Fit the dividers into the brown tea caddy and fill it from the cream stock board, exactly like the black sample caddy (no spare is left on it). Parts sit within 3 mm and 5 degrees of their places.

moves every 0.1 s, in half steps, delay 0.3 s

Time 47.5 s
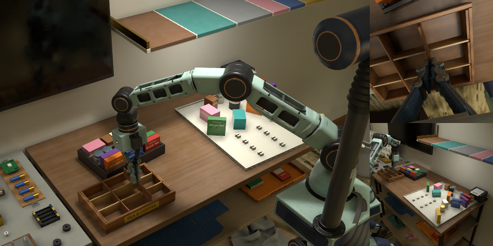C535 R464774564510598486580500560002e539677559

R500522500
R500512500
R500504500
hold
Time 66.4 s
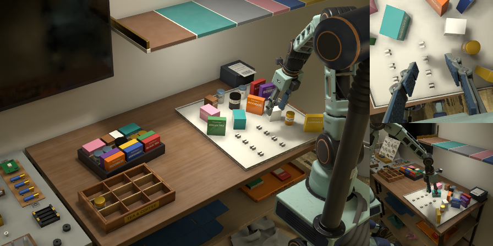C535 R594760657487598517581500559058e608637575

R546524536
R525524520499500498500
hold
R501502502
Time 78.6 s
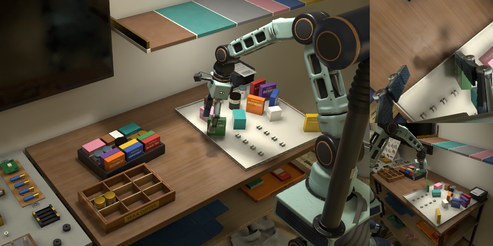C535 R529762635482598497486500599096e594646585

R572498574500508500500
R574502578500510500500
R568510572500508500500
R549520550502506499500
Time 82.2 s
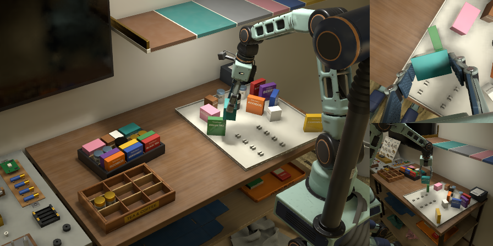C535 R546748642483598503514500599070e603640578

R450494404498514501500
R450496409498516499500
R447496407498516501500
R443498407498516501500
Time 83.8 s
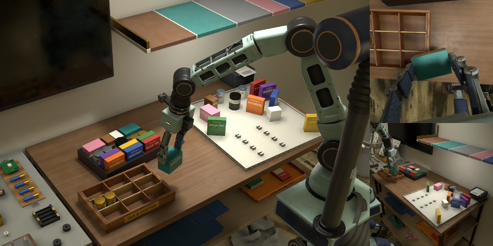C535 R490751567487599510560500580070e579639555

R418516429501516502500
R420516430501516502500
R420516430499514502500
R422520434499514502500
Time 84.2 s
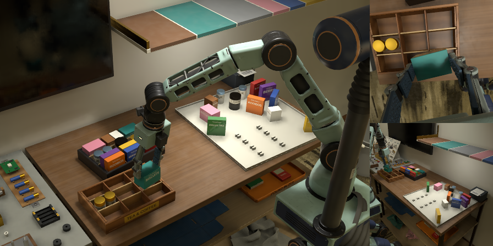C535 R473754552489599512569499572070e563648551

R428524440501514502500
R449530457501510502500
R471530473
R487520491
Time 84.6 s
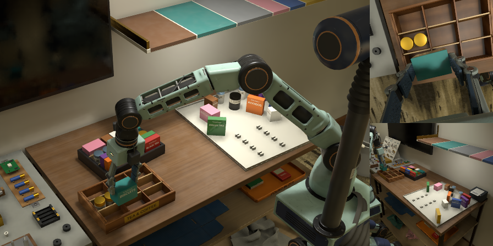C535 R455758537490599513578499563070e547662543

R495506497501502502500
hold
hold
hold
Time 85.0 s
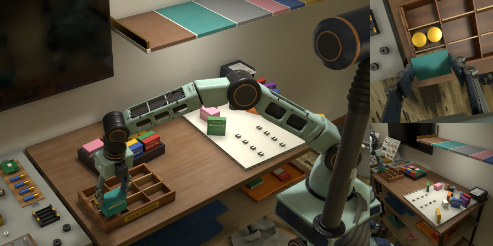C535 R450764532490599513580500560070e540671538

hold
R502508501500498500500
R504516501502498499500
R502520501
R500524500
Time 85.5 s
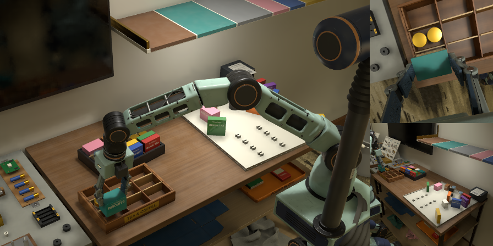C535 R450763532490599514580500560070e540671538

R500532500
R500538500
R502536499
R500528500501500502500
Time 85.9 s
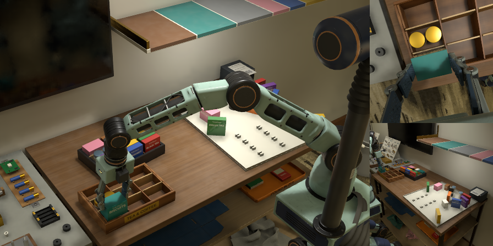C535 R450769532490598514580499560070e539672537

R500514500
hold
hold
R500502500500500500514
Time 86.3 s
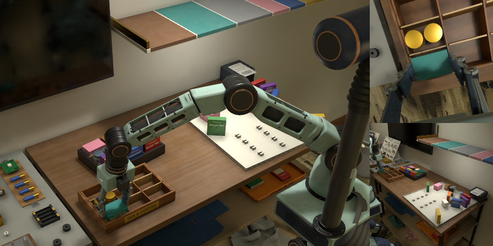C535 R450776532489598515580500560070e538675537

hold
hold
hold
R501484502
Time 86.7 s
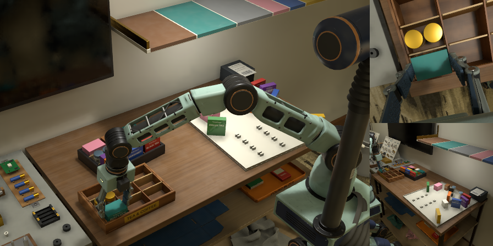C535 R450776532489598515580500560078e538675537

R501458504
R514448525
R531460562502498501500
R545478589503498503500
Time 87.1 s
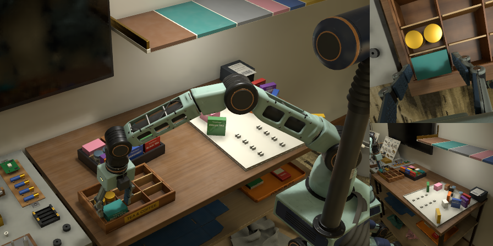C535 R450773532489598515580500560084e538674537

R549490594503498503500
R550494598505498503475
R550496598505498503500
R552496597505498503500
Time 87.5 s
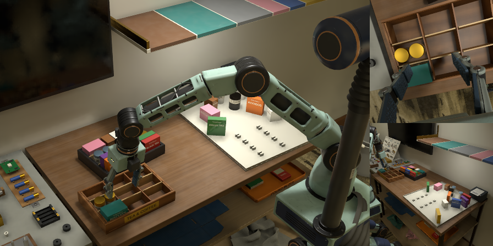C535 R458766546487598516579500562084e546664543

R552496597505498503500
R551498600505498503500
R550498598505498503500
R550496596503498503500
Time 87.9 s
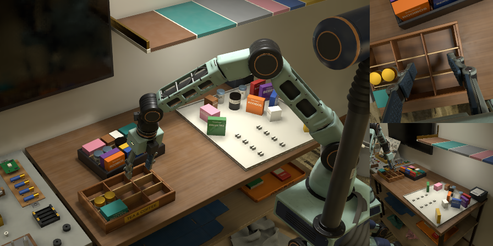C535 R469765568484597519577500563060e555654551

R553496599505498503500
R553496599505498503500e539484538
R552496595505498503500
R550496598505498503500
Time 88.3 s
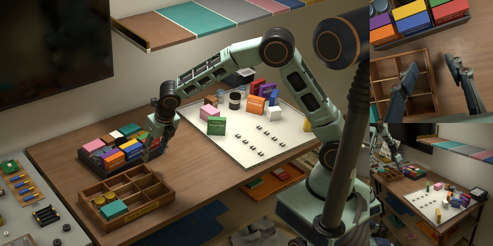C535 R480764589480596522576501565059e564649558

R550498596505498503500
R552498597506498505500
R552496597506498505500
R552496597505498503500
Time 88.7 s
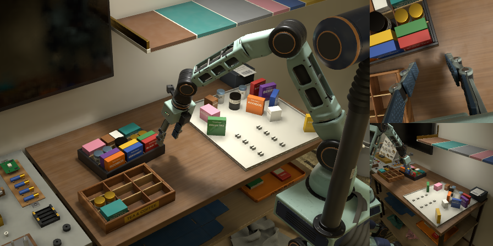C535 R491764611477594525575501566059e572646566

R550496596503498503500
R551496600505498503500
R552496597506498505500
R552498595506498505500
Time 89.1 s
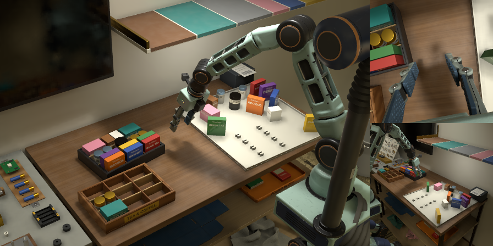C535 R502763632474593527574501568059e579645574

R552498597505498503500
R553498599505498503500
R552498597504498505500
R552496595504496505500
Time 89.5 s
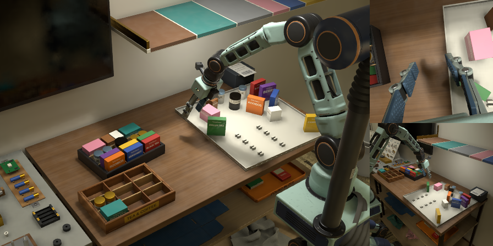C535 R513762653471591530572501569059e587647584

R552496595505496503500
R550500596506498505500
R549504594506498505500
R539514580e535542546
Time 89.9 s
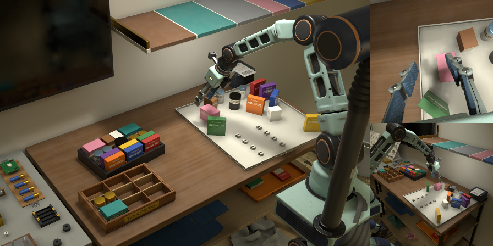C535 R525761675467589532571501571059e597652596

R521524556503500503500
R510524533
hold
R501500502502500499500
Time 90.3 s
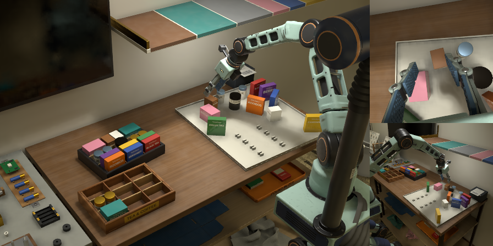C535 R533762692465587533570501572059e605661606

hold
hold
R495522504
R492542509502502499500
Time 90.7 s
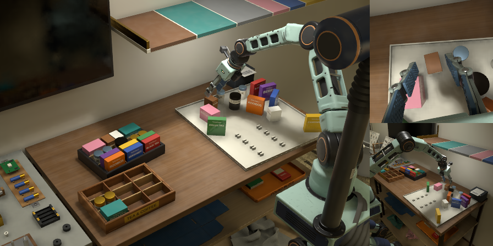C535 R534765696464587534570501572059e606664609

R491548511
R492534507
R497520503
R498506501
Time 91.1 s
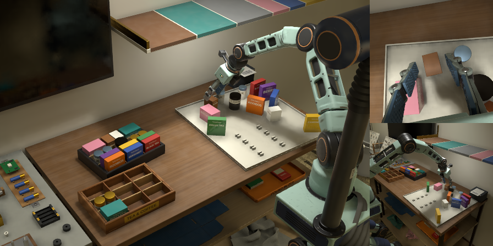C535 R533772697465587535570500571059e604667611

hold
R500500500500500500471
hold
hold
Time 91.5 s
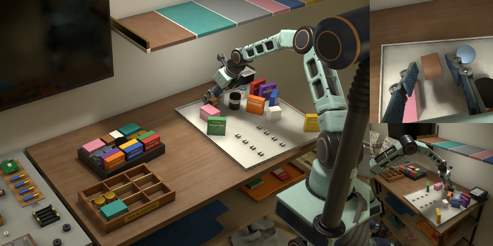C535 R533775698465587535570500571059e602670613

hold
hold
hold
R500496500
